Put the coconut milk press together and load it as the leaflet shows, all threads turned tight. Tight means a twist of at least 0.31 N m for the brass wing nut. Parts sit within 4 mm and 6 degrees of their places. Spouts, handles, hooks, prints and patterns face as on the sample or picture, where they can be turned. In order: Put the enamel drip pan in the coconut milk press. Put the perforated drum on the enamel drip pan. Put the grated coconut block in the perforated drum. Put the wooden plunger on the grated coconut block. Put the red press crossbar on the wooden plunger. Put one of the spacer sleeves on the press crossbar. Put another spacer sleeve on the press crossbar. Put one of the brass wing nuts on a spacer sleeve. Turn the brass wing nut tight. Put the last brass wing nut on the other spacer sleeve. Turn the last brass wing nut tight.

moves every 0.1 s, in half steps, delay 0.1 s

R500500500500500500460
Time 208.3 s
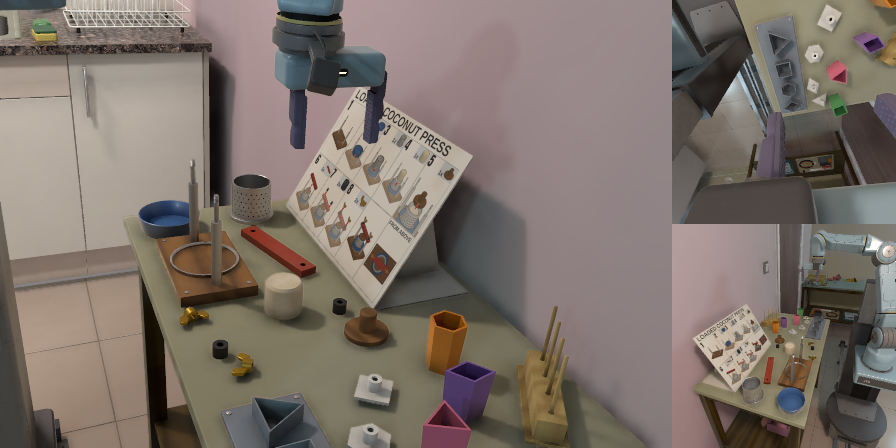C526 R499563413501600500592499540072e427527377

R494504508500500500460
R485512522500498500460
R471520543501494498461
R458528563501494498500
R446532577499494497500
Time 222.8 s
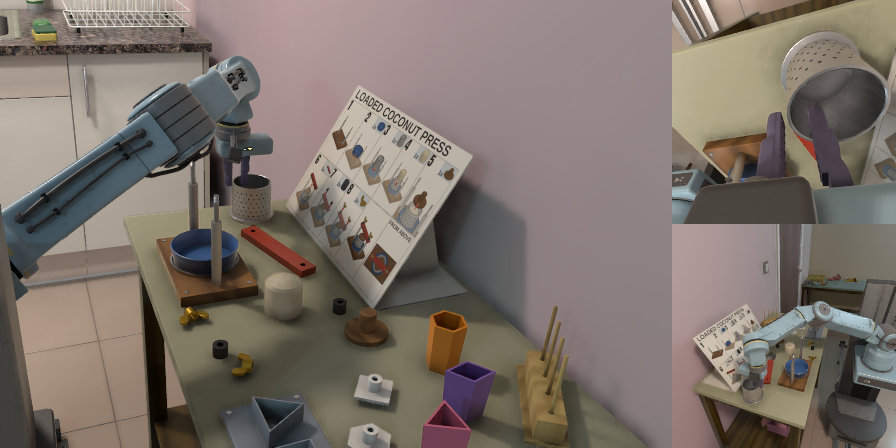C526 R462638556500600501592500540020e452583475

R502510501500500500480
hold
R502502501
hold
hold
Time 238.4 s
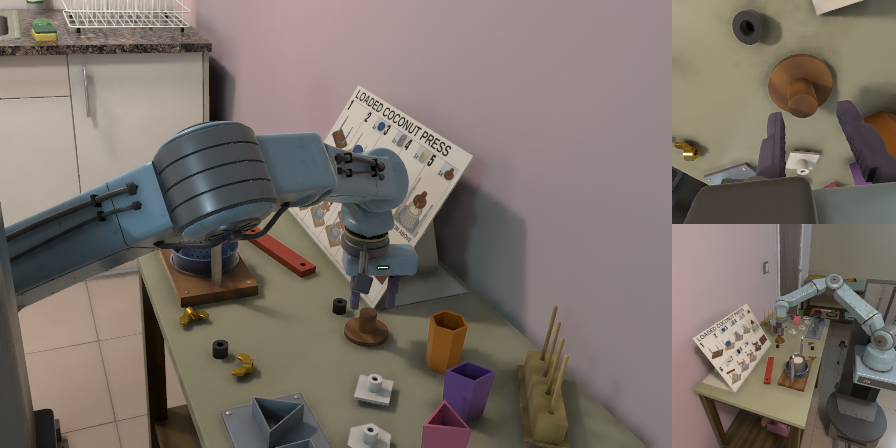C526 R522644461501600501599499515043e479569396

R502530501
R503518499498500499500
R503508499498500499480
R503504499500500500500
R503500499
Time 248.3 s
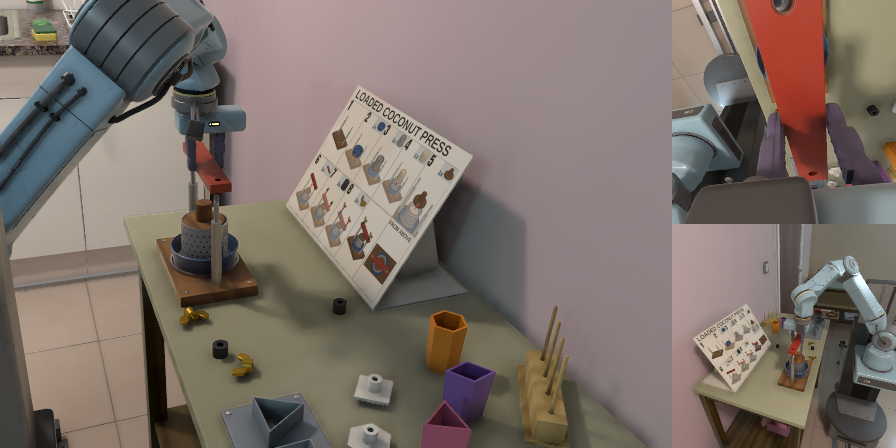C526 R454608500501600500591499540032e455542420

R494514501
R496516499
R498516499
R501514498
R502510497
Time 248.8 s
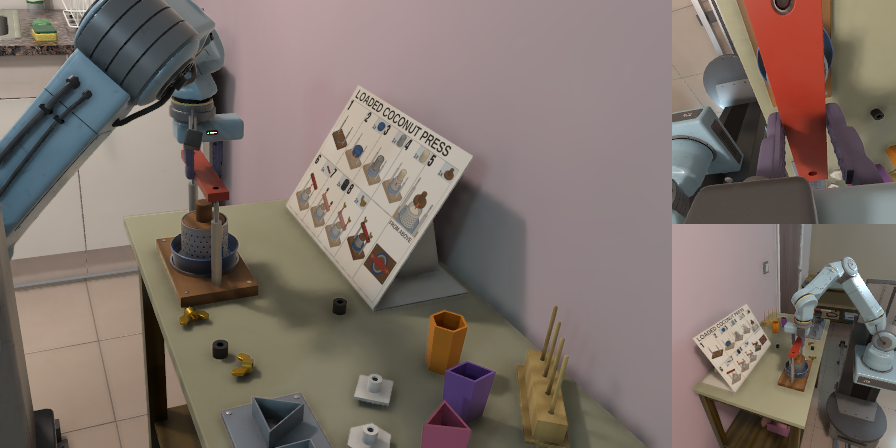C526 R454612499501600500591499540032e456543420

hold
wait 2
R500500500
R499502502
R499506502
R499510502
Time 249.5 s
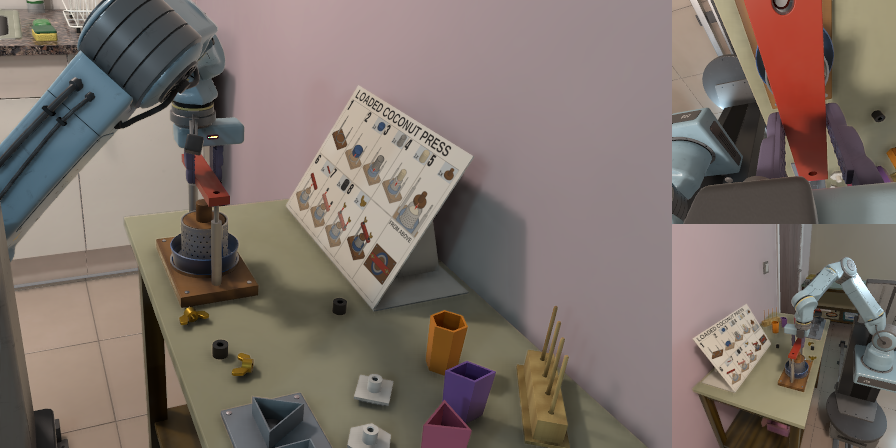C526 R454614499501600500591499540032e457544420

R500508500
hold
hold
hold
R500510500
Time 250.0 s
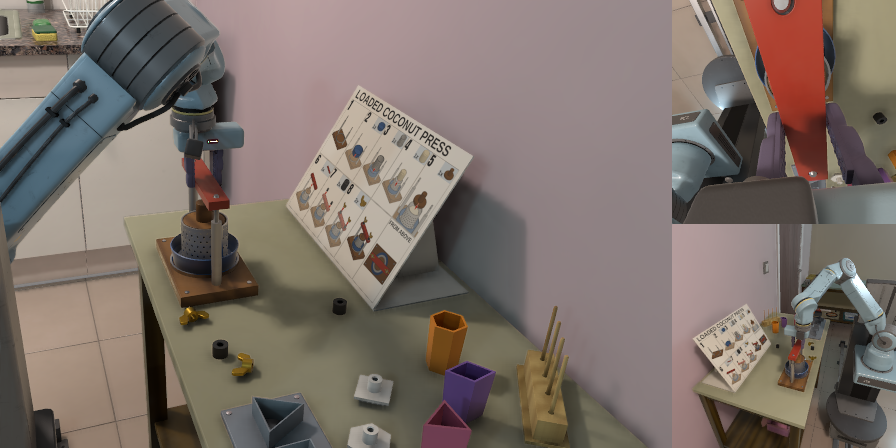C526 R454615500501600500591499540032e457545421

R500524500
R499530502
R500528500
R500518500
R500508500500500500512
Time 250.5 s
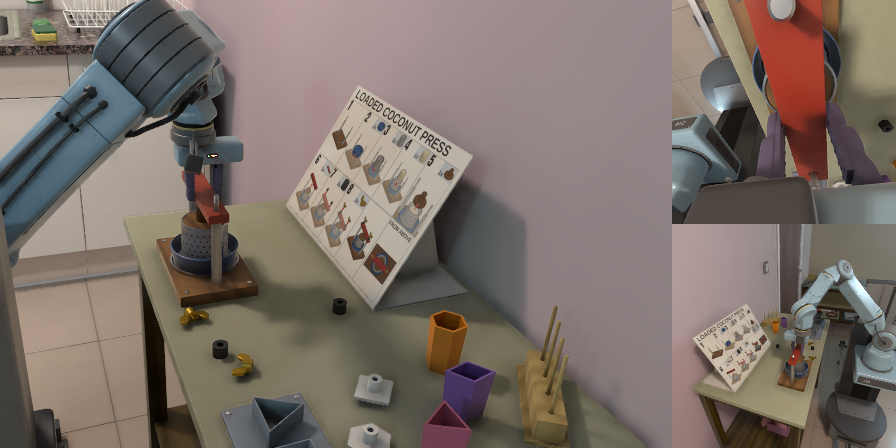C526 R454622500501600500591499540032e459547422

hold
hold
hold
hold
hold
R495484497
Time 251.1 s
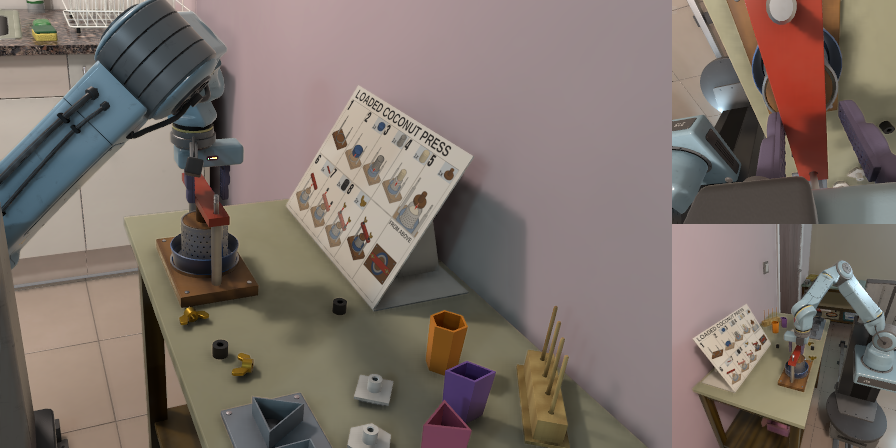C526 R454622500501600500591499540044e460547422

R486468493
R460462480
R437462468500500500495
R446450459
R470442451
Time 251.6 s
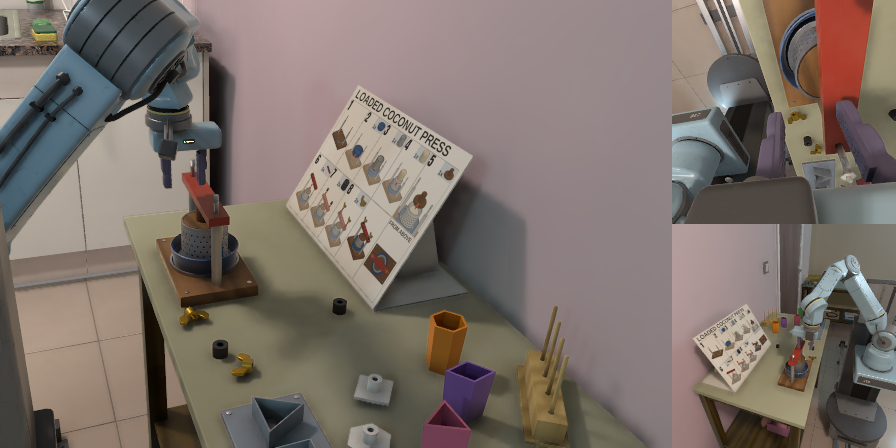C526 R443612493501600500591499541039e452539415

R509458433
R541480414
R558492407
R558496404
R555498407
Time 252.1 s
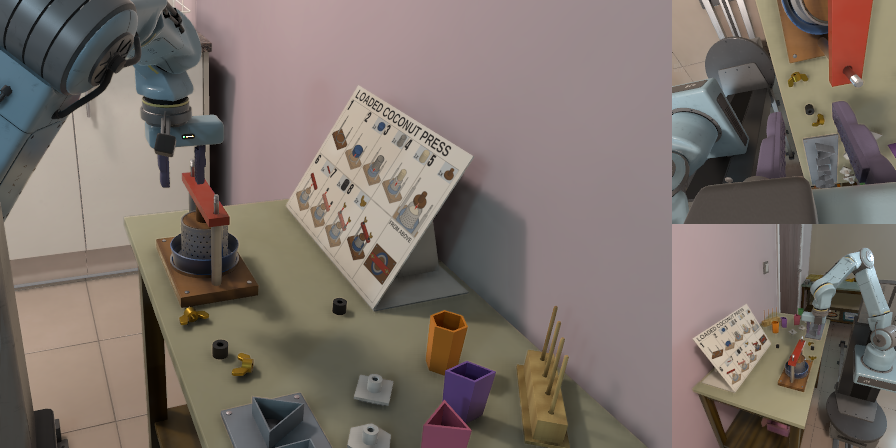C526 R452606471501600500591499540039e446534392

R555498407500500500500
R555500407e463492427
R553510410e445482449
R544538424e456484473
R535568441e486496488
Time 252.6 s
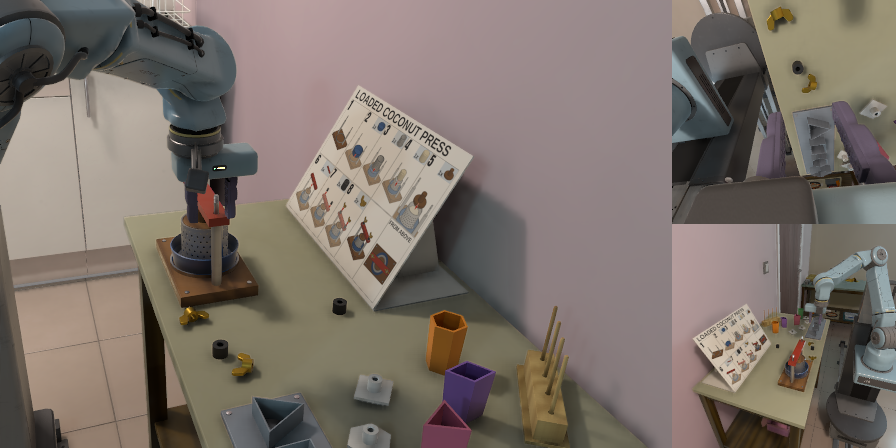C526 R465608448500600500592500540039e438533376

R520590470e516506508
R506602492e540516522
R499604502500498500500e548520532
R499596502e550522533
R499572502e542522523
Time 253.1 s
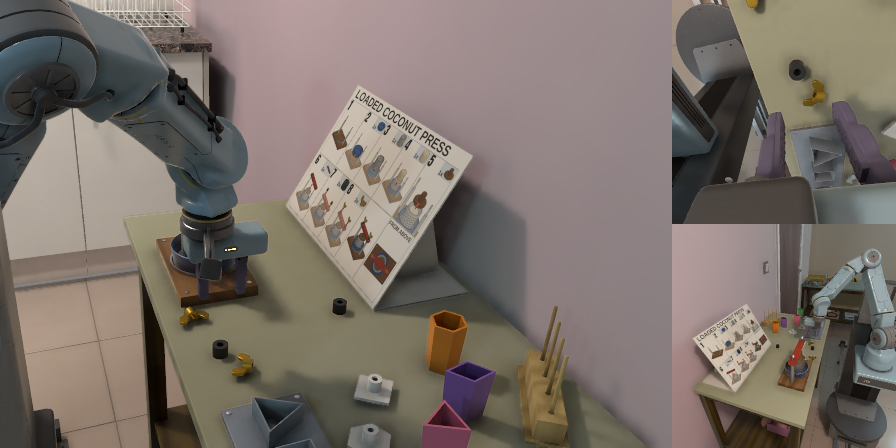C526 R469634442500600500591500541039e444535378

R499548502
R498524499
R500506500
hold
hold
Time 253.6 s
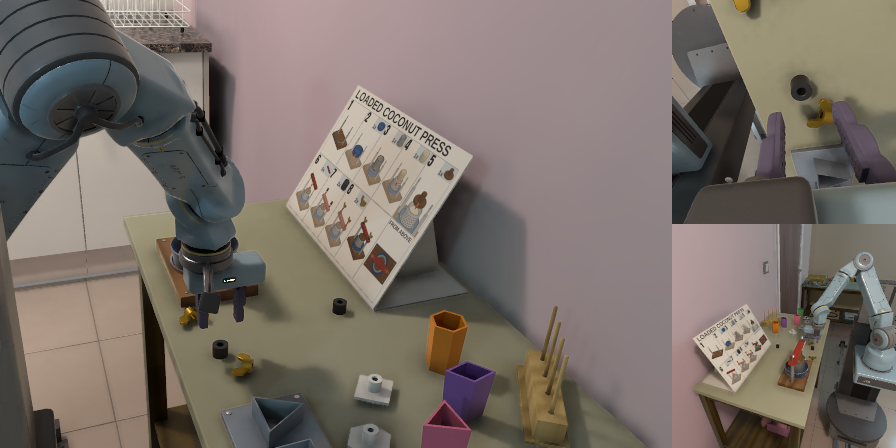C526 R469643442500600500591500541039e451539382

R502514501
R503532499
R502542501
R503544502498502499500
R505540503
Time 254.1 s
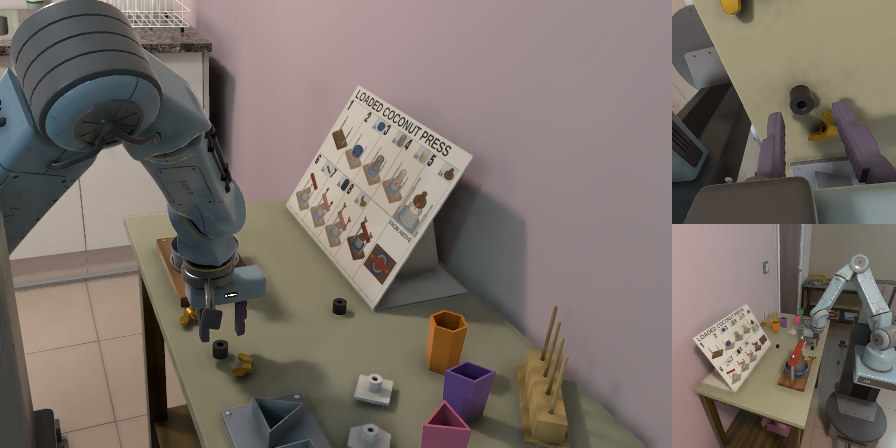C526 R469650442500600500591500541039e455542384

R506530502500500500500
R503518499
R502508501500500500480
R502502501
hold
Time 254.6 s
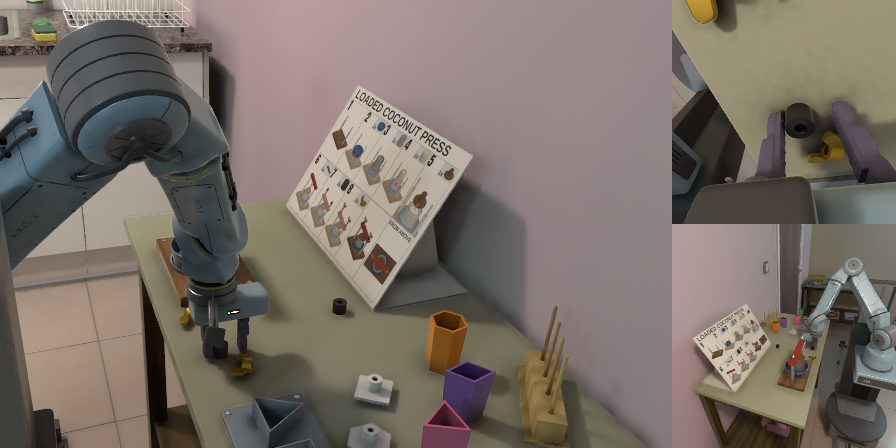C526 R470656442500600499592500540036e461546387

R502500501
R502500501500500500495
hold
hold
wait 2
R499482502
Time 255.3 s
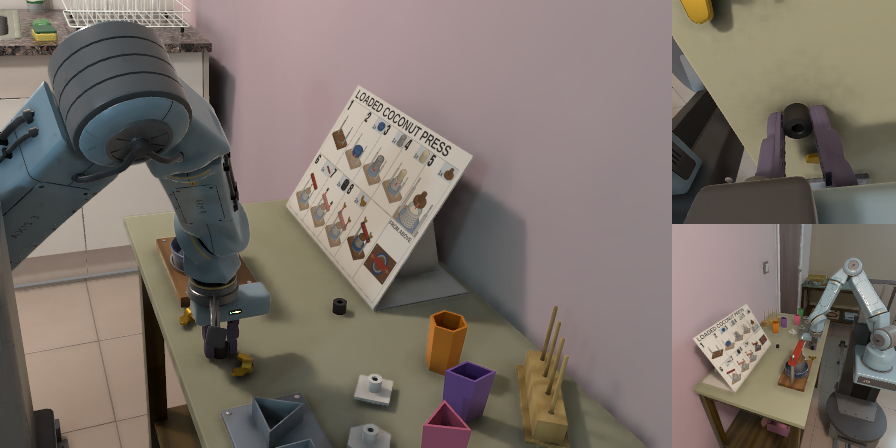C526 R471656442500600499592500540022e461547387

R498464506500502500500
R496450517500510500500
R495440533500520500500
R493424546500526500500
R490414554500530500500
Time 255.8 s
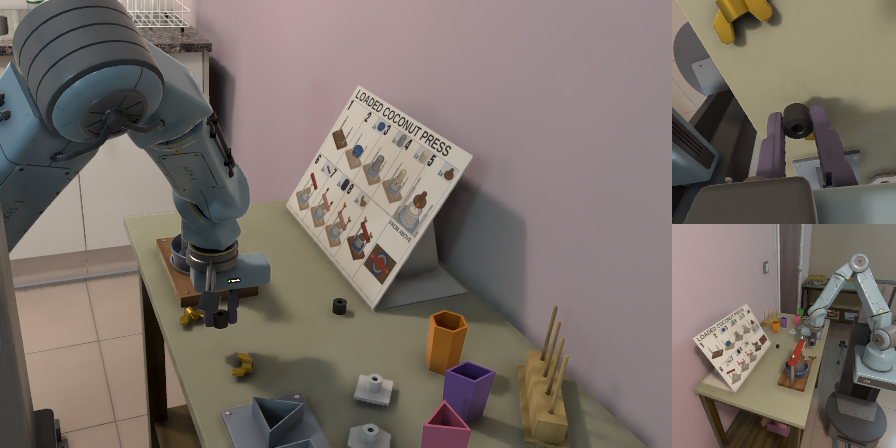C526 R470643448501600500595499530022e455541387

R490414554499534502500
R490416554499534502500
R490414554500534500500
R490416554500536500500
R491430552500536500500
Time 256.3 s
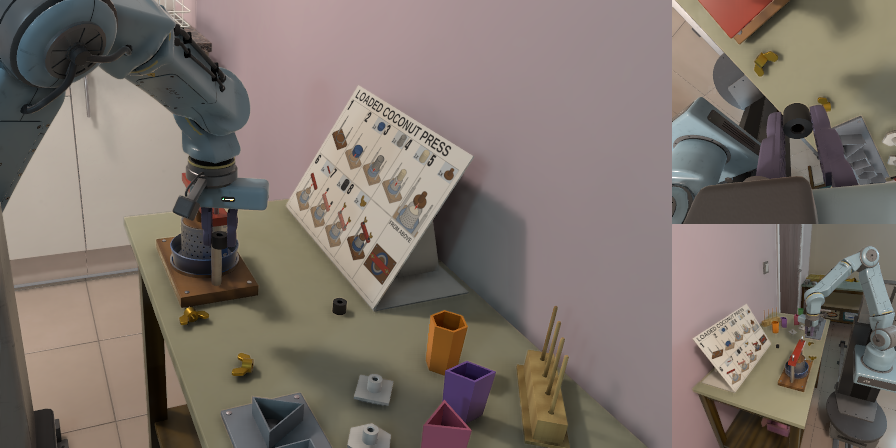C526 R467617464501600500600499495022e441531396

R492444555500534500500
R489460563499530502500
R488472572497528501500
R489488563498522499500
R493498543501516498500
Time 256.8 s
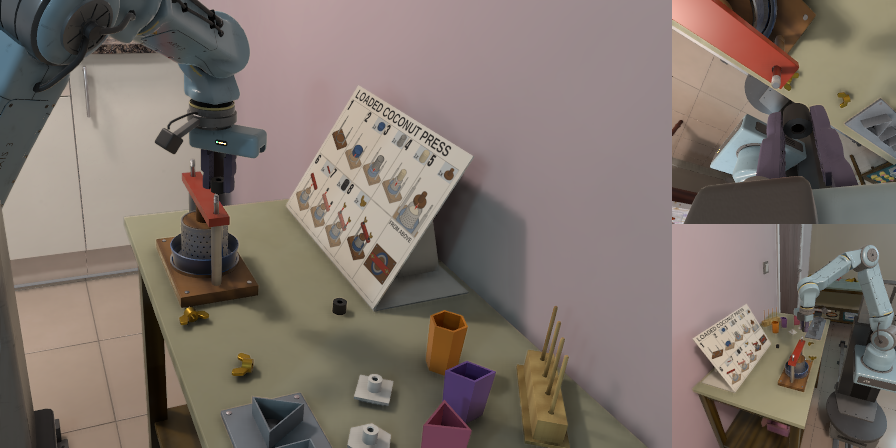C526 R464606480500600499595499469022e440530406

R497502522
R500502507500502500500
hold
hold
R497512501
R494522501
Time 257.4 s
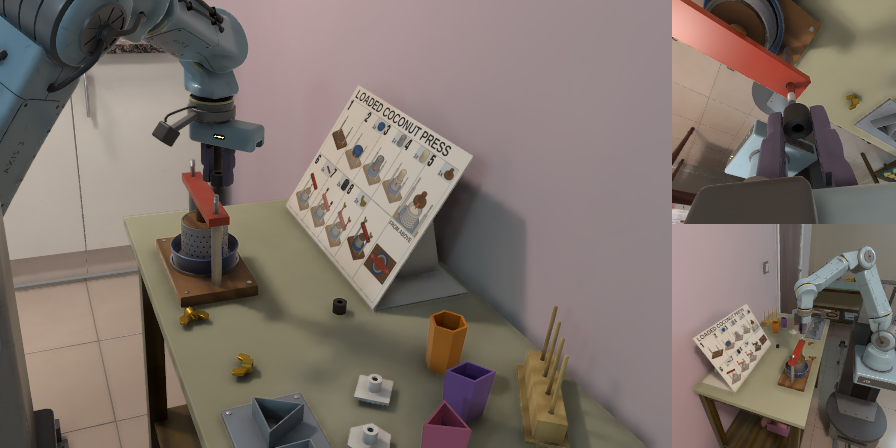C526 R463606485501600499593499464022e442532410

R497524501
R500520500
R500524500
R500528500
R500530500e507504507
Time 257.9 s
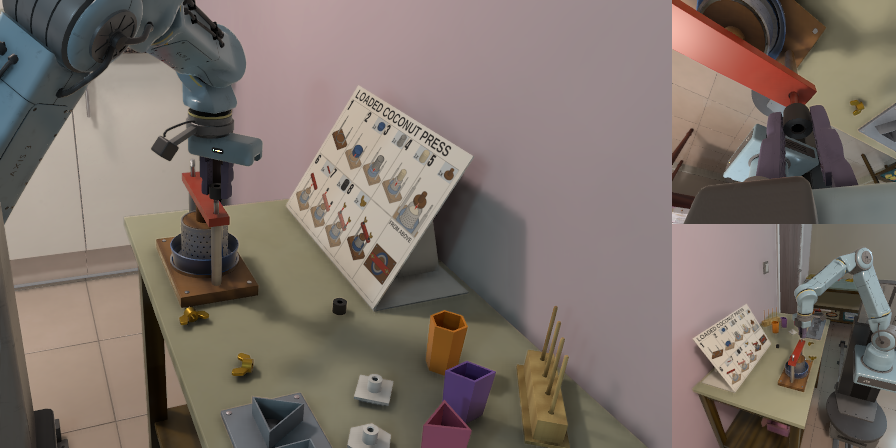C526 R463612485501600499593499464022e444533411

R497528501
R499520502
R500510500502500501513
hold
hold
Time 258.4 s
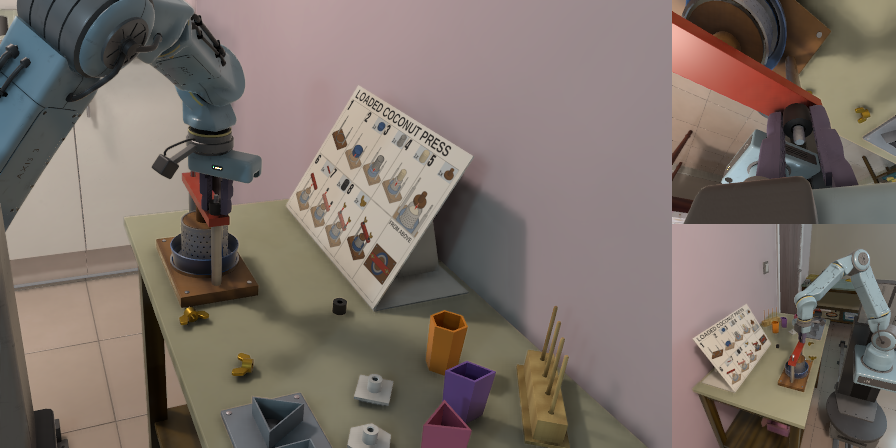C526 R463618485500600500593500464024e447535413

hold
hold
hold
R497484501
R492468502
R476454493498504499500
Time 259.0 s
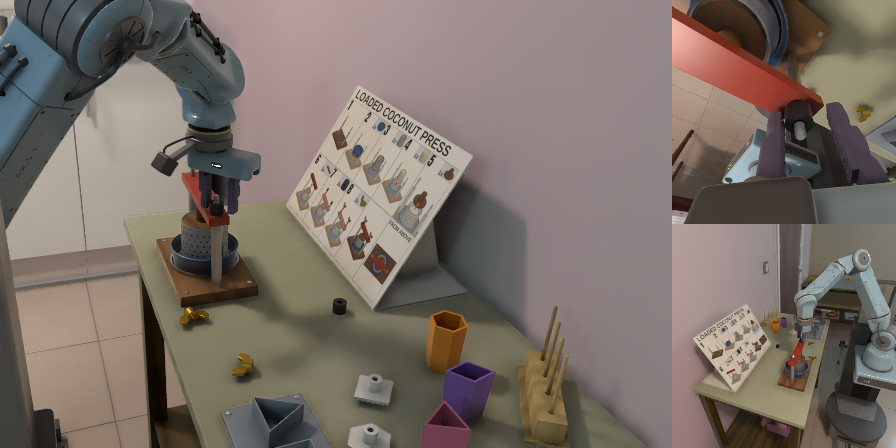C526 R462616485500600500593500464035e446534412

R458448484500506500505
R446458473500510500500
R455476470500512500500
R512490482500514500500
R575496495500516500500
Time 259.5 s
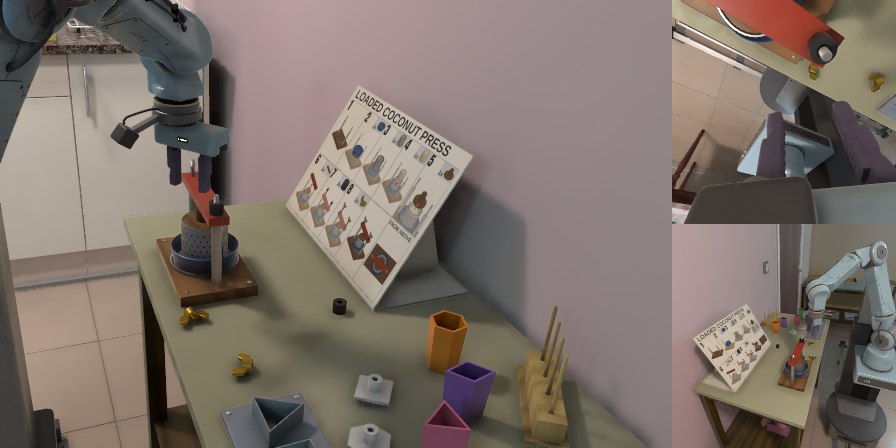C526 R452606479501600500590499456040e432526407

R606502504499516502500
R604502503500514500500
R604502503500514500500e552532513
R607502502500514500500
R606500504500514500500
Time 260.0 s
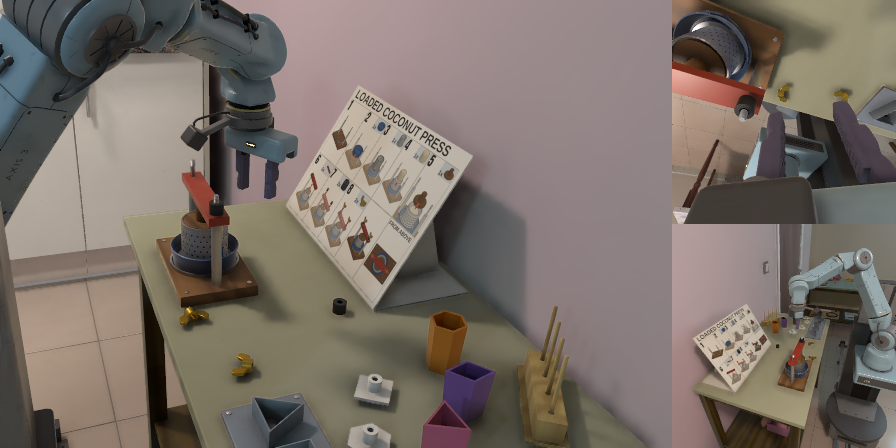C526 R480606479500600500583500444040e445533408

R604502503500514500500
R601508503501516498500
R597516503501516498500
R578544502500516500500e557558512
R557574502498516499500e556558506
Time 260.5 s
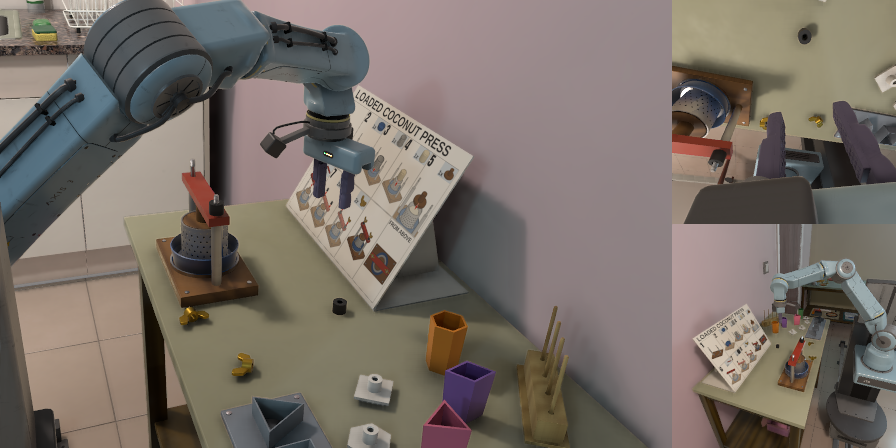C526 R508608480500600500574500433040e460546414

R529592500500514500500e540544501
R506600502501512498500
R499598502501510498500
R498592499501510498500
R498568499500508500500
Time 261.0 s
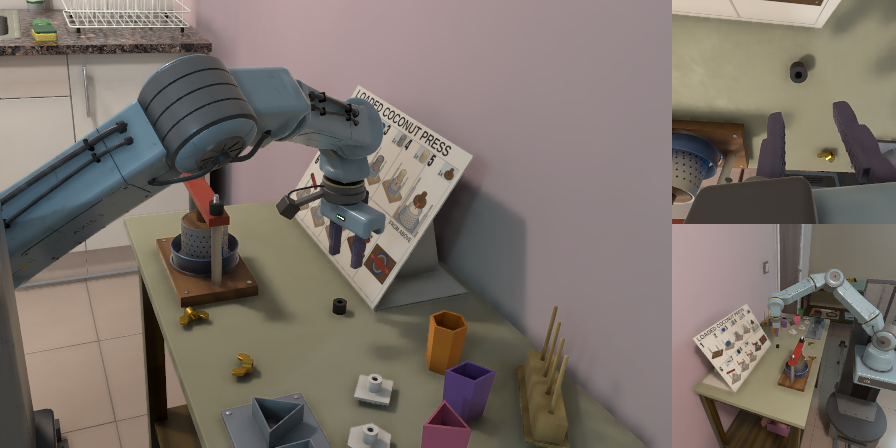C526 R513634480500600500565500424040e472559414

R497544501500504500500
R499522502
hold
hold
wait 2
R501514498
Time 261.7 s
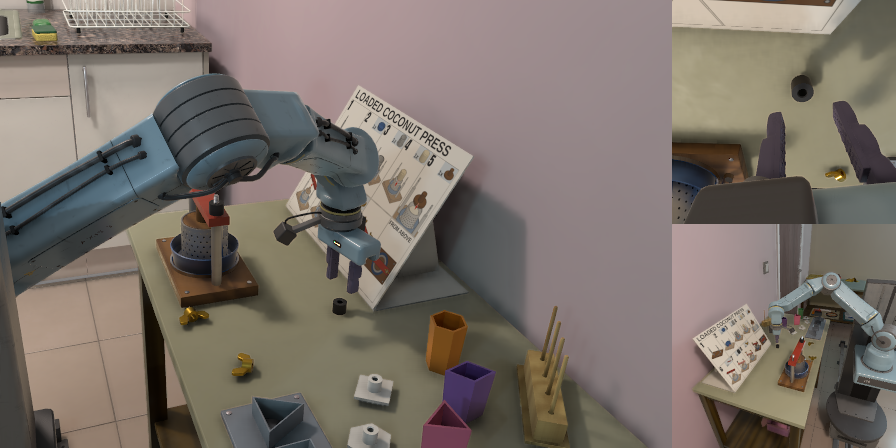C526 R513643480501600500563500422040e475563415

R502528497e513520495
R503538495e522532488
R502540497e520530492
R504536498
R502530497
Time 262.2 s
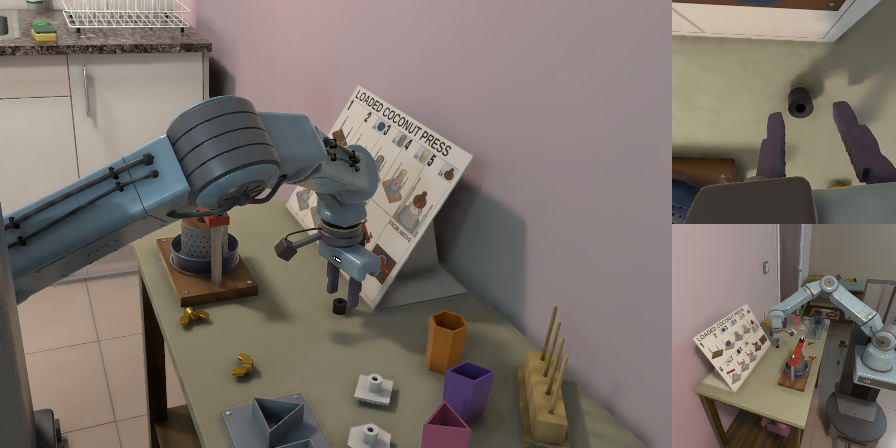C526 R514650479501600500563500422040e479569413

R502518497
R501508498500500500480
R501502498
R501500498
hold
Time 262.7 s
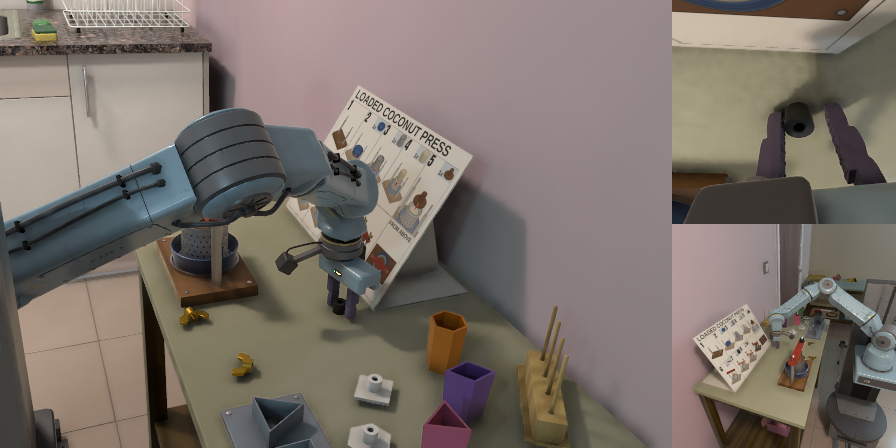C526 R515655479501600500563500422028e480571413

R500500500500500500496
R500500500
hold
R500496500
R499482502
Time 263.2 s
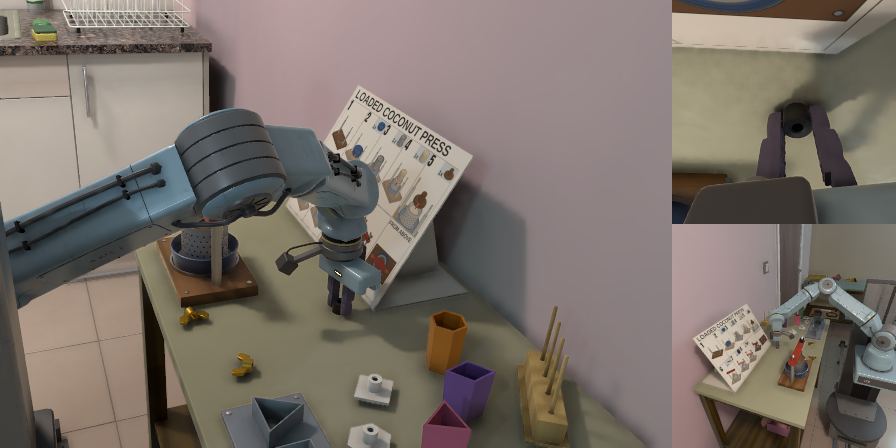C526 R515654479501600500563500422021e480571413

R495466504500502500500
R483452510500510500500
R471442519500520500500
R457430529500526500500
R447422536500530500500
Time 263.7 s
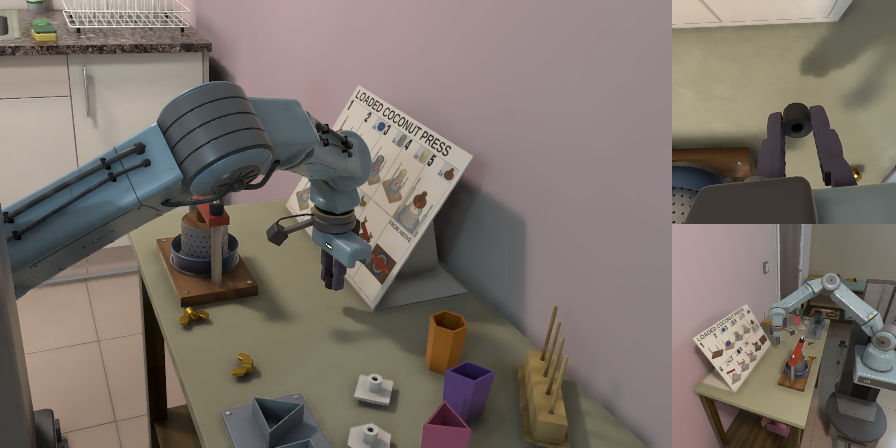C526 R510642482501600500554500416021e476565414

R442420540500532500500
R440422539500532500500
R436424541500532500500
R434430545499532502500
R429434549499534502500
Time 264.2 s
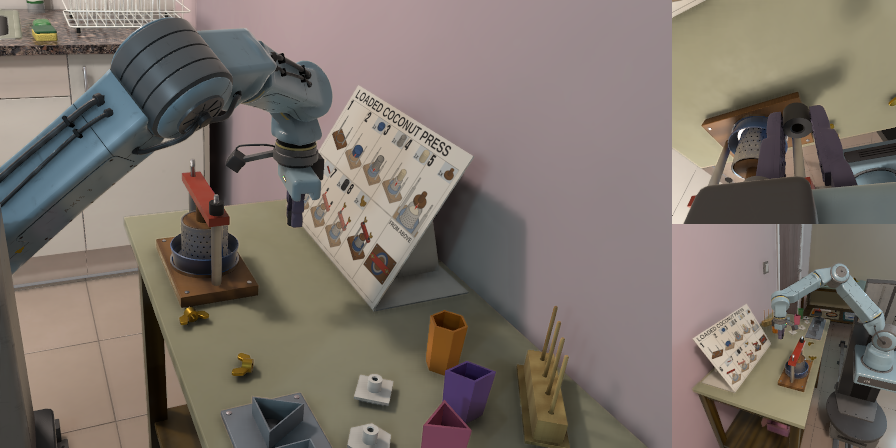C526 R493621493501600501526500403021e465551419

R429442549500534500500
R426450549500536500500
R425462551500536500500
R421472553500536500500
R421480553500534500500
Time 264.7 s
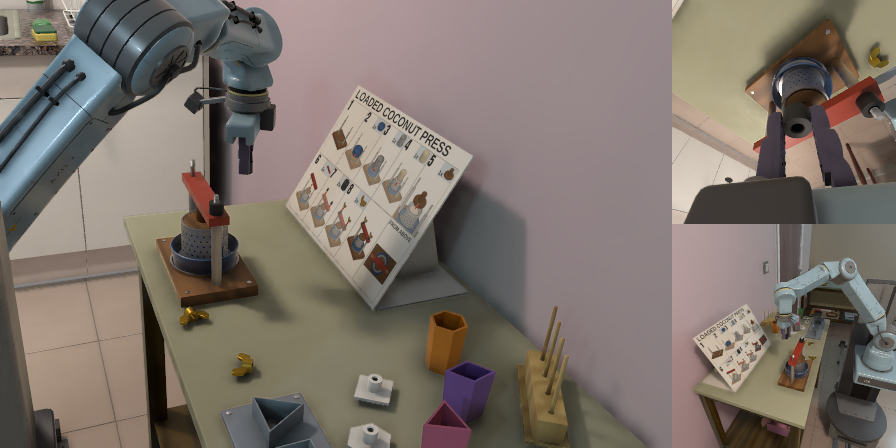C526 R472607507501600500492500400021e453543429

R420490555500532500500
R421498553500530500500
R437502540500522500500
R459502525500516500500
R483502510
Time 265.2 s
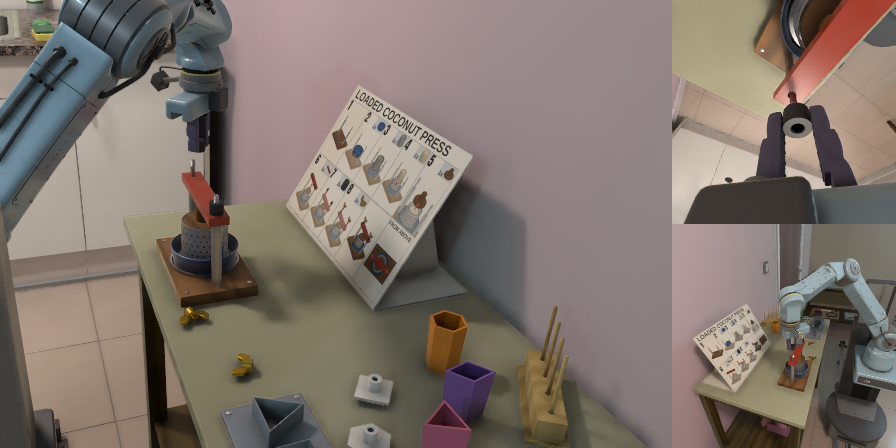C526 R452605520501600500466500406021e445542440

R495502504
hold
hold
R500512500
R497522501e501502503
R497524501e501502503
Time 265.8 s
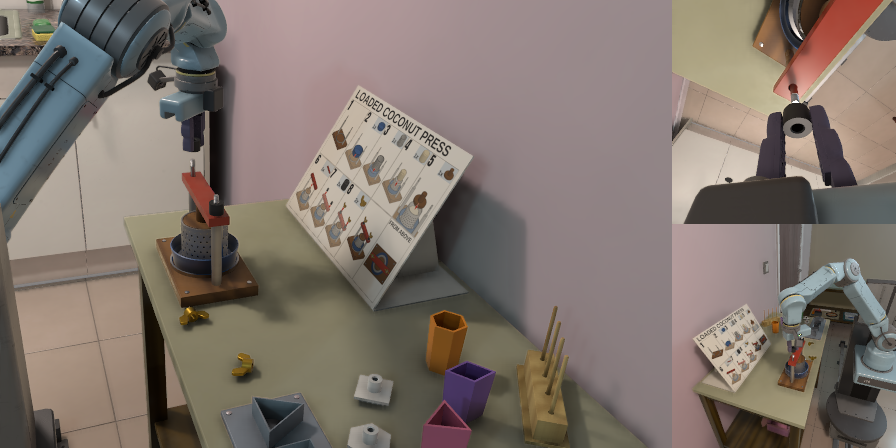C526 R451606521501600500464500407021e444543442

R497520501502500501500e503504502
R500524500
R500528500
R500530500
R500530500
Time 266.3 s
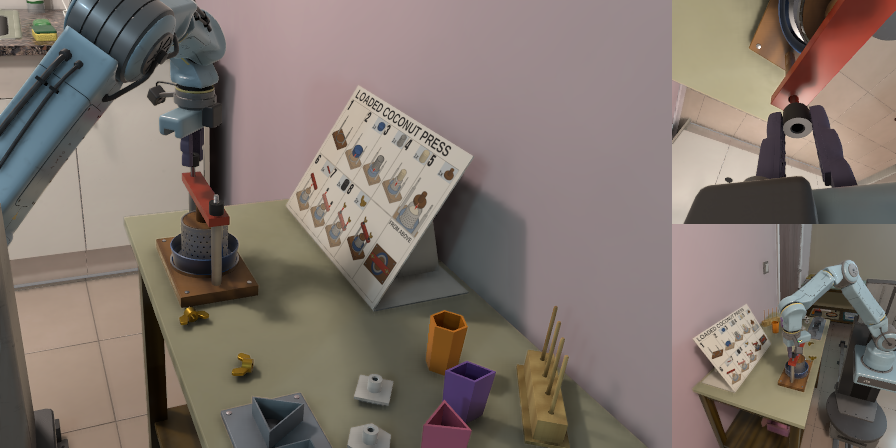C526 R451613521500600501464501407021e445544443

R500520500
R500508500500500500513
hold
hold
hold
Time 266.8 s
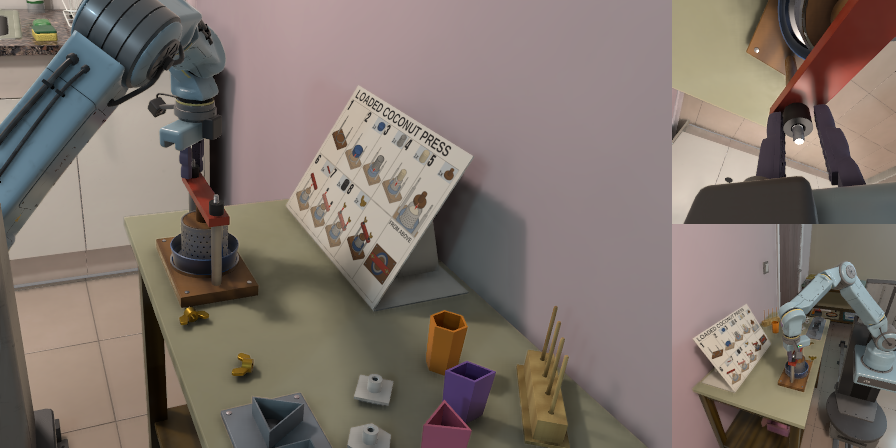C526 R451618521500600501464501407030e447545443

hold
hold
R502484504
R504466505
R504444498
R507432486500502500500
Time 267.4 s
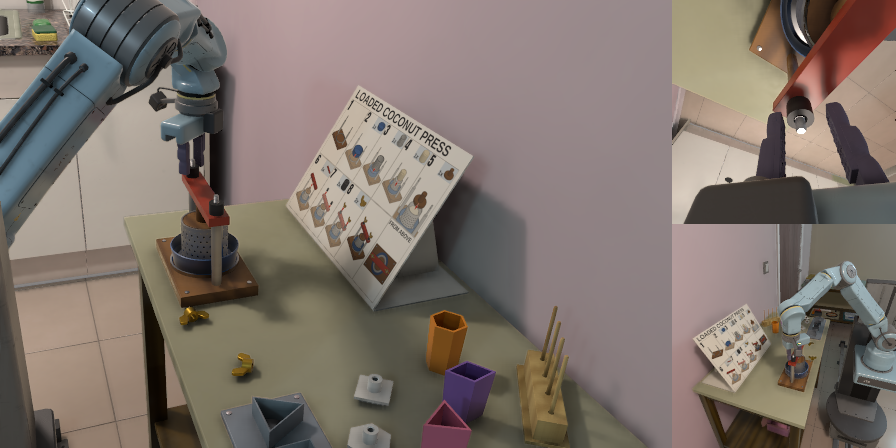C526 R451614522500600501464501407034e446545443

R514448461503508507500
R520476439505514513529
R527490417508518517500
R528492405509520518500e497468404
R531494400511520519500e490470404
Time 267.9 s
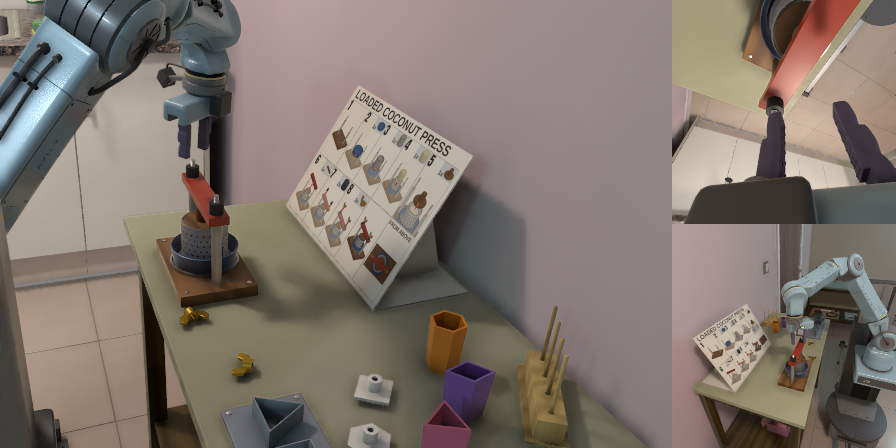C526 R455603509492600505455501411045e445537428

R531494400511520519500
R531492400512520518500
R531492400512520518500
R530496405512520518500
R530504409513520516500
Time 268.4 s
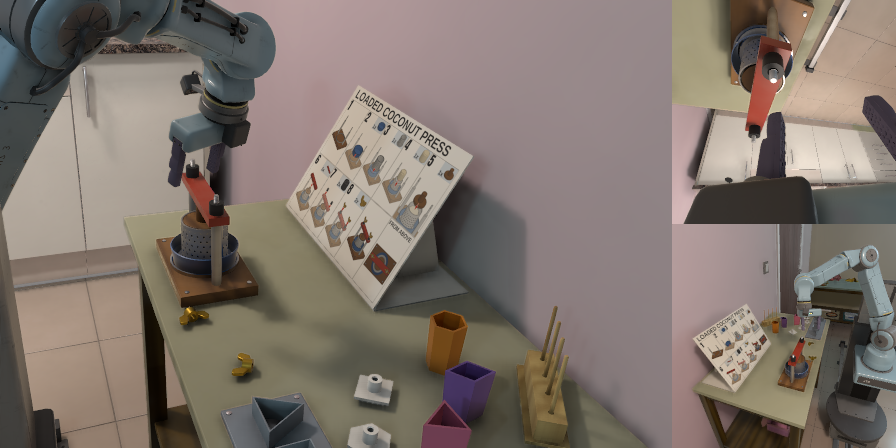C526 R463602481478596519438501421063e440531402

R527516417515522517500
R522534431515522517500
R517562449514518514500e522520450
R511586466512514511500
R504600486510514509500e549532485
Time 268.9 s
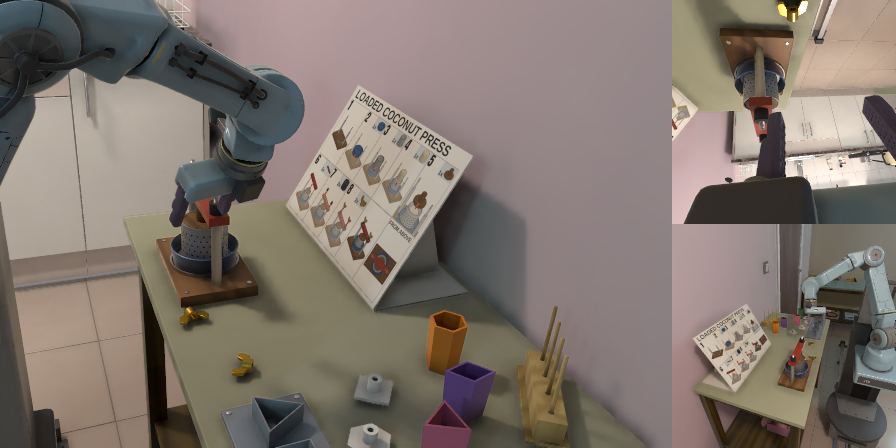C526 R470610461469587538424501435063e440532383

R498604499510514509500e549530509
R496602507512512508500e552532520
R497596508510510507500e555540515
R497574505507510504500e548540504
R499548502505506503500e535532495
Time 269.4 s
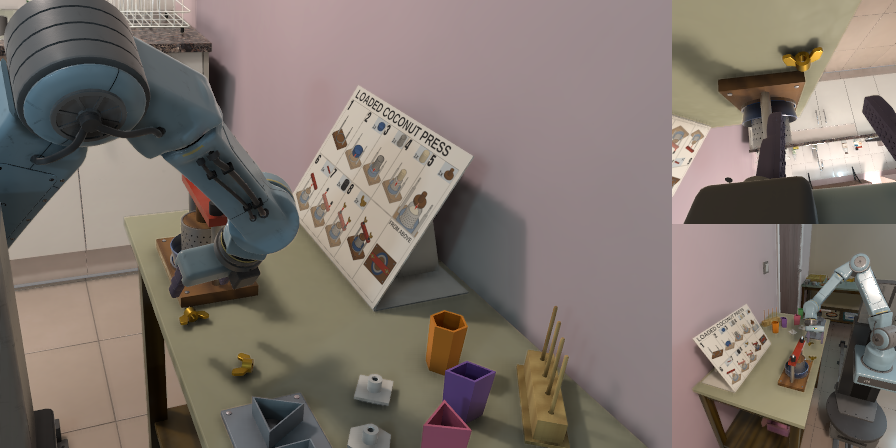C526 R471640460468580551416501446063e458545383

R500524500
R500508500500502500500
hold
R500498500500500500500
R501502503
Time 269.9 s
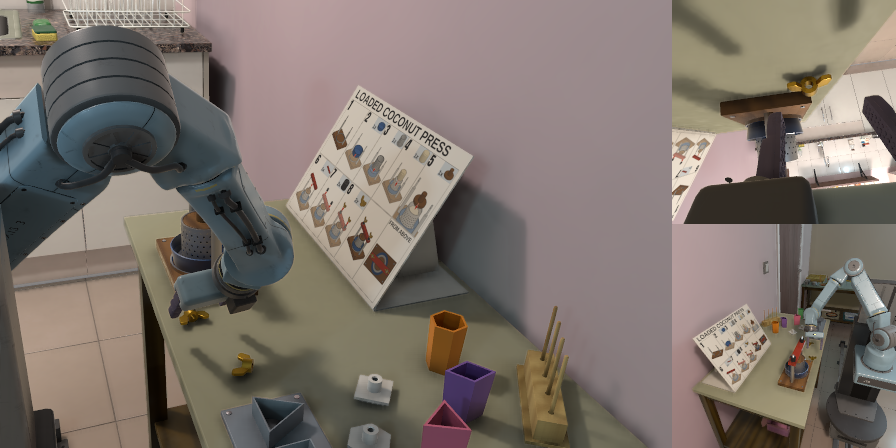C526 R470645460469579553414501448063e460547382

R496512507500498500500
R492522512498496499500
R489532517498494499500
R485536519
R486532517497498501500
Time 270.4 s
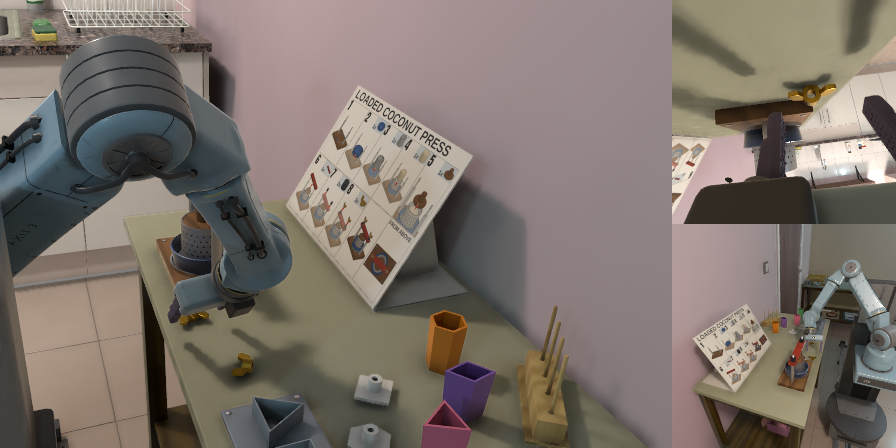C526 R469650463467579552416501445063e465551386

R487524513
R490514508
R496506502500500500479
R497502501
hold
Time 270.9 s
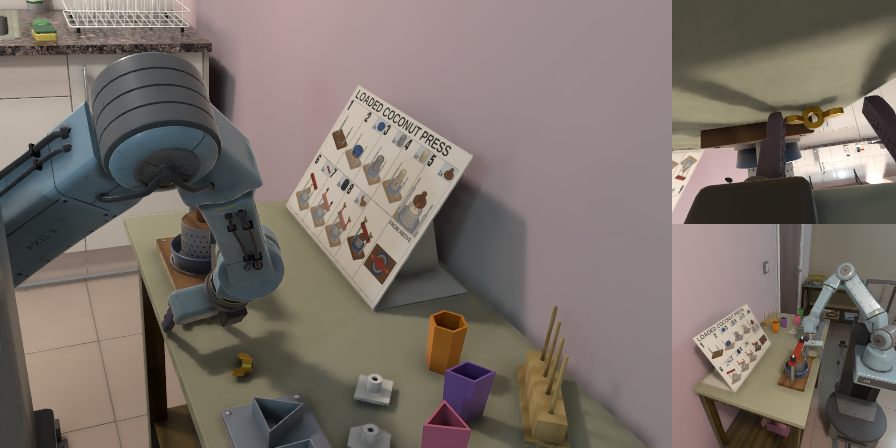C526 R466655465467580550417500445056e467553389

R498500499
R498500499500500500492
hold
hold
R502484497500500500504
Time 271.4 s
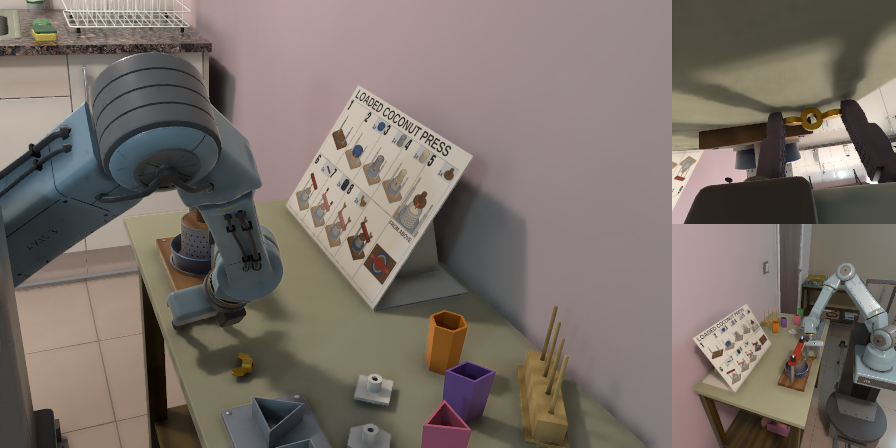C526 R466655465467580550417500445046e467553389

R502470489499498497500
R502472468491494492500
R506478448480492487500
R507470440477490484500e436442510
R507460442476488482500e433448499
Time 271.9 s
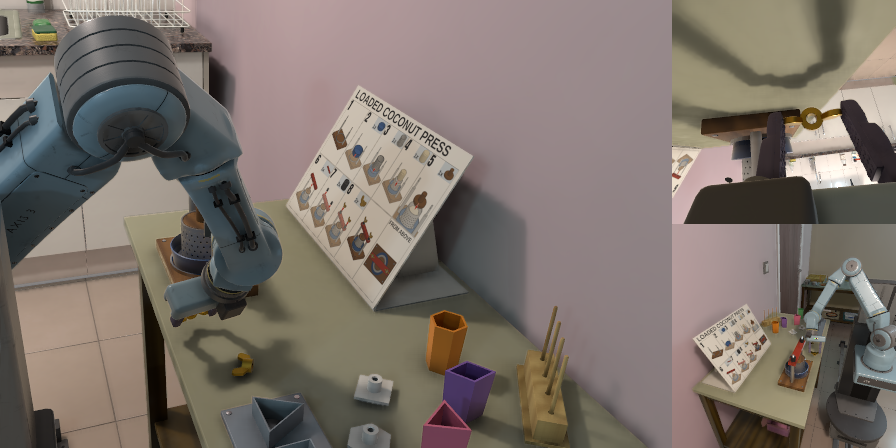C526 R467649458470585543419501442046e459544389

R507452457475488480500e433450506
R506446473474488478500e430452518
R507428486472486477500e416446532
R506412492472486477500
R506402494473486475500
